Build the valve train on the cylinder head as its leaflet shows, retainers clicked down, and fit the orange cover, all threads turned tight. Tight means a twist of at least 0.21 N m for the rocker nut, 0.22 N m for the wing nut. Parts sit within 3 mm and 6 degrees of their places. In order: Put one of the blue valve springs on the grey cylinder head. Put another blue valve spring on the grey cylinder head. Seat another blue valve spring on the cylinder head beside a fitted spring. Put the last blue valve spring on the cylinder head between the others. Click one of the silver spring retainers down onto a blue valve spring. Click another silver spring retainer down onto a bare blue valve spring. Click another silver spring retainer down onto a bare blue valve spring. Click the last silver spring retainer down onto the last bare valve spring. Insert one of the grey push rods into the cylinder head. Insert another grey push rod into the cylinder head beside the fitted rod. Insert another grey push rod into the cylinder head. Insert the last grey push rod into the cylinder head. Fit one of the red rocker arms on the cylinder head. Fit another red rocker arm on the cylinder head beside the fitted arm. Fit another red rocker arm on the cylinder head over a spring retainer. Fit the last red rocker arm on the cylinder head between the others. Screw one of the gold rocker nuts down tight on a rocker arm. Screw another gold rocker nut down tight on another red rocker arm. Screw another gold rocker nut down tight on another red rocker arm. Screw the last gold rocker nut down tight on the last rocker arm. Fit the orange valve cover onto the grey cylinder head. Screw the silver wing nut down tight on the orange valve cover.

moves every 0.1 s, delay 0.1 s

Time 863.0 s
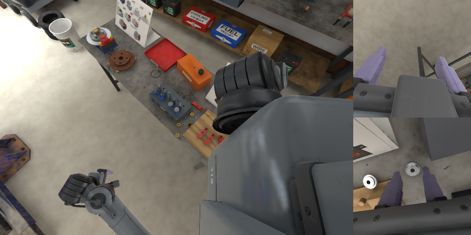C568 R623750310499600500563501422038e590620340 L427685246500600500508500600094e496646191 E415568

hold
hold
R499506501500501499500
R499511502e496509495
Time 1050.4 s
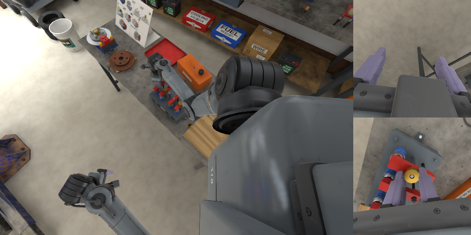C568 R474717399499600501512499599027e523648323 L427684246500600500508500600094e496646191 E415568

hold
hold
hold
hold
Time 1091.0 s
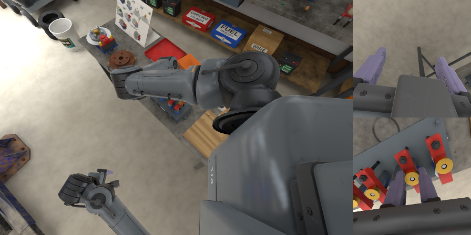C568 R499718373499600500551500414026e465604324 L427684246500600500508500600094e496646191 E415568

R501499501500501500509
hold
hold
hold
hold
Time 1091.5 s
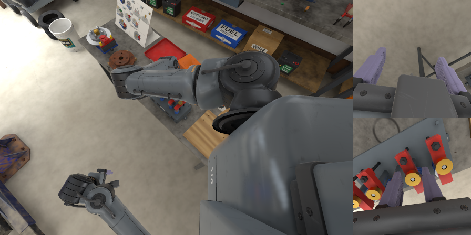C568 R499718374499600500550500413035e465604324 L427684246500600500508500600094e496646191 E415568

R500499500
R504491504
R509481511e501496506
R519483524500499500500
R529491535500498500500
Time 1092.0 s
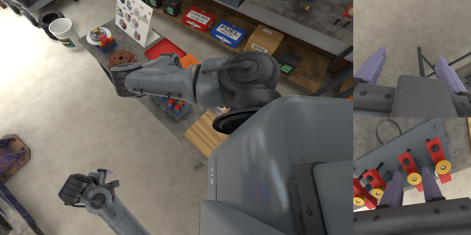C568 R501713376499600500550501413035e465603325 L427684246500600500508500600094e496646191 E415568

R536494542500498500500
R537495545500498500500
R537496545500497500500
R538497545500497500500
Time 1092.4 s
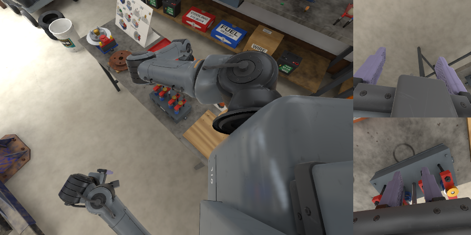C568 R516710394500600500553500415035e476607342 L427685246500600500508500600094e496646191 E415568

R538499545500497500500
R538501545500498500500
R536503543500498500500
R534504541501498500500e555505526
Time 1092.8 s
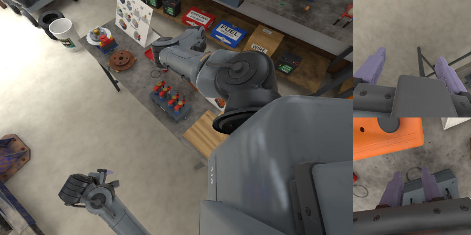C568 R533710414500600500556500417035e496608359 L427684246500600500508500600094e496646191 E415568

R527504534e550507517
R519504524500499500500e542504510
R509503512e525503505
hold
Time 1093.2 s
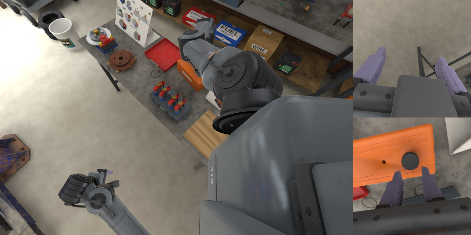C568 R545711429500600500558500419035e519610368 L427684246500600500508500600094e496646191 E415568

hold
hold
hold
R500505500e500504500 L500504500e500504500
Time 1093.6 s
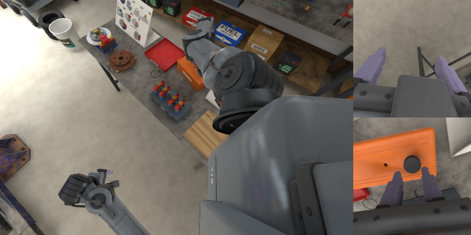C568 R546712430500600500558500419035e521611368 L427684246500600500508500600094e496646191 E415568

R500512500e500511500 L500511500e500511500
R501516500e499516500 L501516500e500516500
R500513500e499514500 L500514500e500515500
R500507501e499508500 L500507500e500508500
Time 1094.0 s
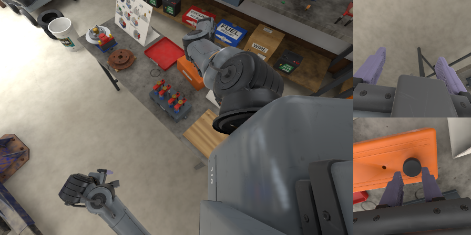C568 R542708426500600500558500419035e518607364 L424681242500600500508500600094e493642187 E415568

Re501502499
R500500500
hold
hold
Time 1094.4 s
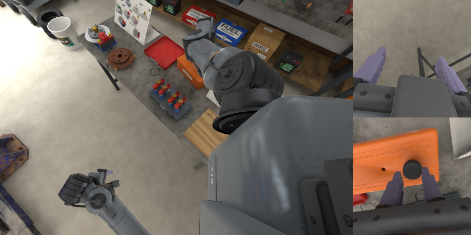C568 R545711426500600500558500419035e521610364 L427683241500600500508500600094e496645187 E415568

R500500500500500500521
hold
hold
hold
